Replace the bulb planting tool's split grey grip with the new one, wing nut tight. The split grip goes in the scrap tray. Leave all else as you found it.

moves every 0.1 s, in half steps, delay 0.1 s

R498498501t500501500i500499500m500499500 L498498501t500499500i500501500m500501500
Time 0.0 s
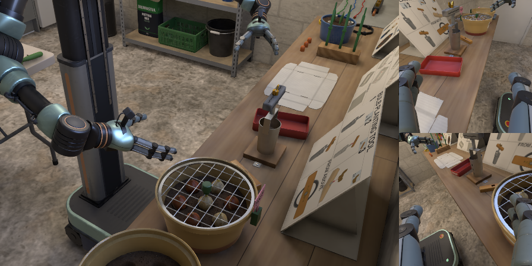C537 R477652450572539558555519419126t500425646i512574647m488574647e379604468 L559652590487535407402506516126t500575645i512426647m488426647e497599664

R510490504497502503500t500509500i500491500m500491500 L499492487500502500500t500491500i500509500m500509500
R530476509494504507500t500512500i500488500m500488500 L500484463502504499500t500488500i500512500m500512500
R551462514490506513500t500511500i500489500m500489500 L503476438504506498500t500489500i500511500m500511500
R567450516487506516500t500508499i500490499m500490499 L507470422504508500500t500492500i500511500m500511500
R577444520486508519500t500507500i500489500m500489500 L508464410504510500500t500493500i500511500m500511500
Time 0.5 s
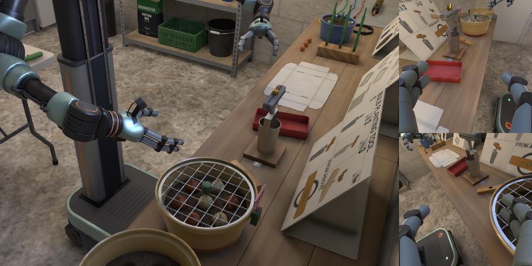C537 R484647452570547554551519416107t500437646i512561647m488561647e380605468 L559649581484536408402506520107t500563646i512439647m488439647e498601661

R585440523484508519500t500506500i500489500m500489500 L507460402506512500500t500494500i500511500m500511500
R590436523482510520500t500506500i500488500m500488500 L506460398506512500500t500494500i500511500m500511500
R589434522482510520500t500507500i500489500m500489500 L506460398506512500500t500494500i500510500m500510500
R585438521483510522500t500508500i500489500m500489500 L506460400506512500500t500493500i500504500m500504500
R585438523483510522500t500508500i500488500m500488500 L506460400504510500500t500492500i500504500m500504500
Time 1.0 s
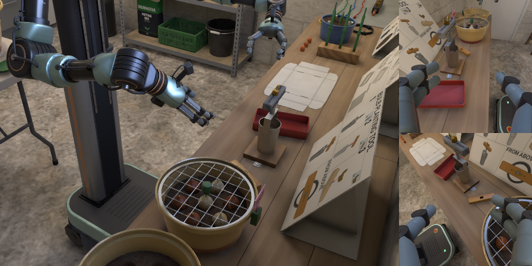C537 R507632457564566540542514410080t500447646i512544647m488544647e399612471 L562639555474541412405505530082t500553646i512454647m488454647e504609642

R587438522484510519500t500509500i500489500m500489500 L506460400504510500500t500497500i500501500m500501500
R587438522484510519500t500509500i500495500m500495500 L506460400506512500500t500493500i500509499m500509499
R585438523483508522500t500509500i500496500m500496500 L504460401506512500500t500499500i500501500m500501500
R588436524481508523500t500510500 L504458399506510500500t500497500
R583440522482510520500t500504499i500495499m500495499 L504460401506510498500t500498499
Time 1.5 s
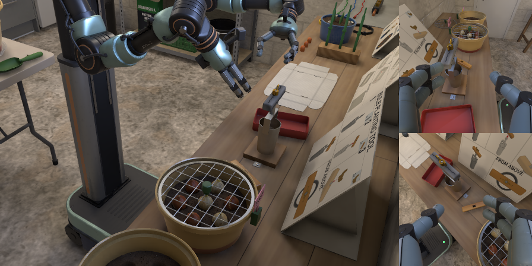C537 R530616463552582525532508406056t500460646i512533647m488533647e438610483 L564629528465545418408502540070t500546646i512459647m488459647e512611615

R578442522484510519500t500514497i500487497m500487497 L506458398506512498500
R567450520485508517500t500504499i500497499m500497499 L504460401506512500500
R556456516488506514500t500501501i500503501m500503501 L502462406506510500500
R534472510490504508500 L501466419504508498500
Rt500498501 L501470430504506498500
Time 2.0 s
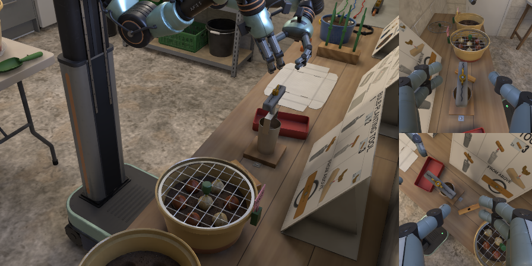C537 R549604467540591511525501403044t500468645i512529646m488529646e464594493 L565620503457549424413500549070t500544645i512457647m488457647e520599589

R498496501i500502500m500502500 L500480457502504499500
L497490482
hold
hold
hold
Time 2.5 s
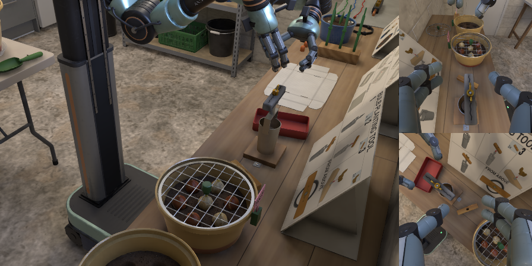C537 R549603467540591509524500403048t500467646i512532647m488532647e467592494 L566617495455550426414500552070t500544645i512457647m488457647e524591580

hold
L496496502
R496498500
L495496504
hold
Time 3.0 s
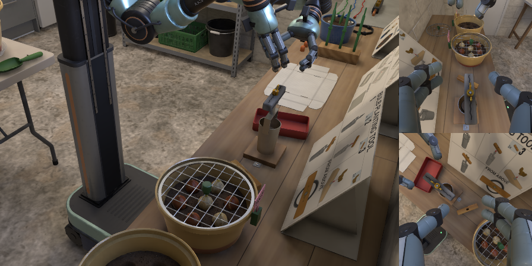C537 R549603467540591509524500403048t500467646i512532647m488532647e467592494 L566617495456550425414500551070t500544645i512457647m488457647e523592580

R496498502
hold
B499502501
B496510504
B491524509
L499496509500500500500 B487535513
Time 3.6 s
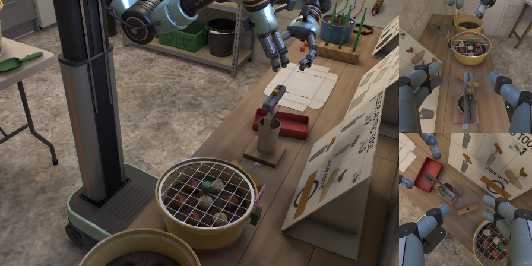C537 R550603468540591510525500403048t500467646i512532647m488532647e467592496 L566617496456550425414500551070t500544645i512457647m488457647e523592582

B487537514
B490528511
hold
hold
hold
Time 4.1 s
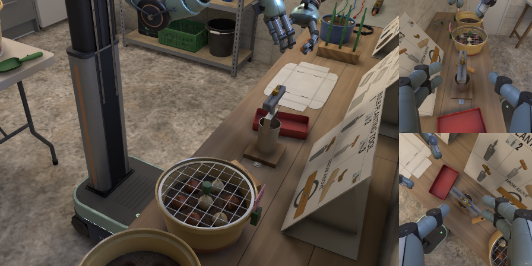C537 R558602493539592510528498404048t500467646i512532647m488532647e473592512 L573617522459549423412500547070t500544645i512457647m488457647e526591601

hold
hold
hold
hold
hold
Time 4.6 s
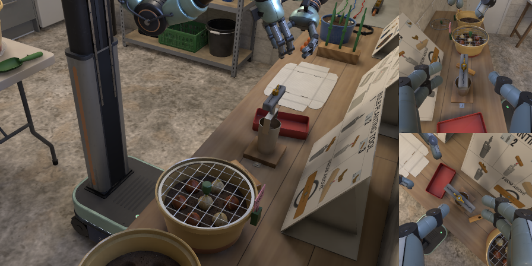C537 R556603488539591511528500404048t500467646i512532647m488532647e473592512 L572617516459550424412500548070t500544645i512457647m488457647e526592600

hold
hold
hold
R497502503 L497502503
R498514507e501516497 L498516507e504512499
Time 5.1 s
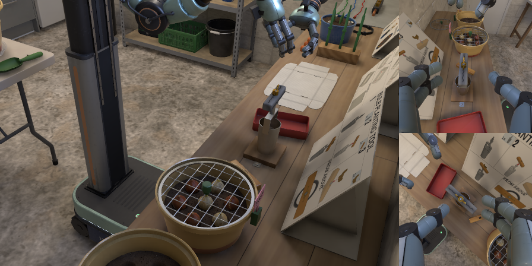C537 R557603488539591511528500404048t500467646i512532647m488532647e473592512 L572617517459550424412500548070t500544645i512457647m488457647e526591601

R498532505e503532497 L498532505e504530499
R498548501e501544497 L496548501e504540499
R499552498e499544498 L497552499e504538499
R497548499e499542498 L497548499e504536499
R496542501e501540497 L496540501e504536499
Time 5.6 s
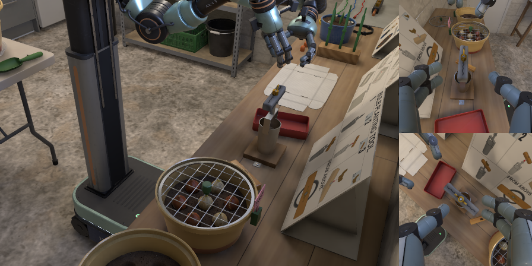C537 R557614489539591511528500404048t500467646i512532647m488532647e472603513 L572628517459550424412500548070t500544645i512457647m488457647e526602601

R496538501e501540497 L497536503e504536499
R496538501e503540497 L495538504e504538499
R496530501e505536496 L496530501e503536497
R498514501e507520495 L497514499e505522496
hold
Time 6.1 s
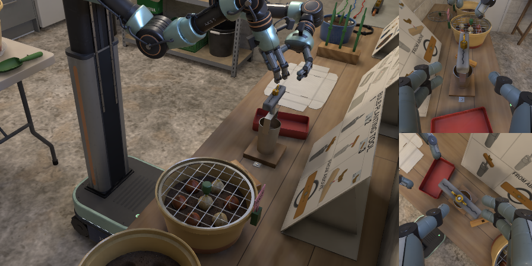C537 R557624489539591511528499404048t500467646i512532647m488532647e473613512 L572638518459550424412500548070t500544645i512457647m488457647e526612601

L496496501
hold
hold
R506506498499500503500 L493504492t500497501i500502500m500502500
R514512493498500507500 L489512481t500495501i500505500m500505500
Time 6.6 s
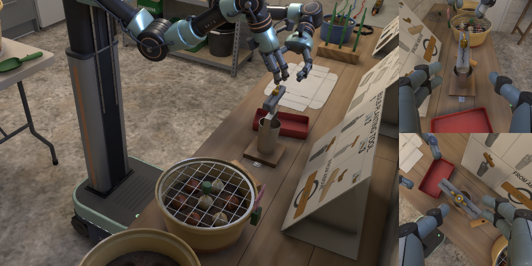C537 R557624489539591511528499404048t500467646i512532647m488532647e473613512 L572637518459550424412500548070t500544645i512457647m488457647e526612601

R524518489497500510500 L485518471t500495500
R527522488498500511500 L484520468t500495500i500505500m500505500
R529524487496500512500 L481520466t500495500i500505500m500505500
R527524488496500512500 L480518469t500495500i500505500m500505500
R523524492497500510500 L482516473t500495500i500505500m500505500
